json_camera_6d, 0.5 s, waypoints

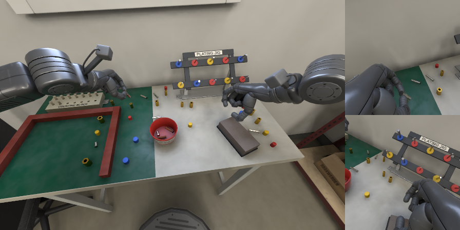R 181 -10 436, -33 68 65, -28 -73 62, 18, tips 17 24 106, 17 70 108, 7 44 75, -10 40 66, -22 39 60. L -166 -76 477, 42 48 77, 25 75 -61, 0, tips 18 -35 106, 19 -53 108, 6 -45 62, -10 -42 56, -22 -42 51. Base. Camera 409, -2 -65 -76
{"right": {"position": [0.181, -0.010, 0.436], "rotation": [-0.899, -0.021, -0.436, -0.283, -0.733, 0.619], "gripper": 0.018, "thumb": [0.017, 0.024, 0.106], "index": [0.017, 0.070, 0.108], "middle": [0.007, 0.044, 0.075], "ring": [-0.010, 0.040, 0.066], "little": [-0.022, 0.039, 0.060]}, "left": {"position": [-0.166, -0.076, 0.477], "rotation": [0.871, -0.450, -0.199, 0.252, 0.754, -0.606], "gripper": 0.000, "thumb": [0.018, -0.035, 0.106], "index": [0.019, -0.053, 0.108], "middle": [0.006, -0.045, 0.062], "ring": [-0.010, -0.042, 0.056], "little": [-0.022, -0.042, 0.051]}, "base": [0.000, 0.000, 0.000]}

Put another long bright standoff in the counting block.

{"right": {"position": [0.288, 0.040, 0.462], "rotation": [-0.793, 0.537, -0.287, -0.598, -0.601, 0.530], "gripper": 0.018, "thumb": [0.017, 0.024, 0.106], "index": [0.017, 0.070, 0.107], "middle": [0.007, 0.044, 0.075], "ring": [-0.010, 0.040, 0.066], "little": [-0.021, 0.039, 0.060]}, "left": {"position": [-0.311, -0.083, 0.517], "rotation": [0.858, -0.458, 0.232, 0.508, 0.693, -0.512], "gripper": 0.000, "thumb": [0.018, -0.040, 0.104], "index": [0.020, -0.047, 0.104], "middle": [0.006, -0.044, 0.063], "ring": [-0.011, -0.043, 0.056], "little": [-0.021, -0.041, 0.052]}, "base": [0.000, 0.001, 0.000]}
